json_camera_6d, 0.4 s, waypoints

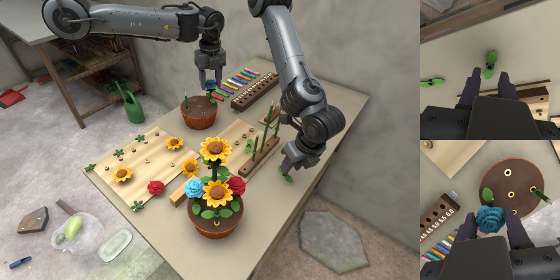R 2 -200 826, 1 71 71, -95 24 -22, 46. L 240 80 688, -5 55 83, -94 25 -23, 30. Base. Camera 601, -2 -70 -71
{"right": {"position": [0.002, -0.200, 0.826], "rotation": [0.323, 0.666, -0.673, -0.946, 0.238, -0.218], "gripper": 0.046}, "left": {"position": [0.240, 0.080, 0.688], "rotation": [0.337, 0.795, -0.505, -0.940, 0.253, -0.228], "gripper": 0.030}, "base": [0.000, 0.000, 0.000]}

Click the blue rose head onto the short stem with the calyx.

{"right": {"position": [0.001, -0.199, 0.826], "rotation": [0.319, 0.669, -0.671, -0.948, 0.239, -0.212], "gripper": 0.037}, "left": {"position": [0.238, 0.096, 0.714], "rotation": [0.322, 0.797, -0.511, -0.945, 0.241, -0.220], "gripper": 0.030}, "base": [0.000, 0.000, 0.000]}
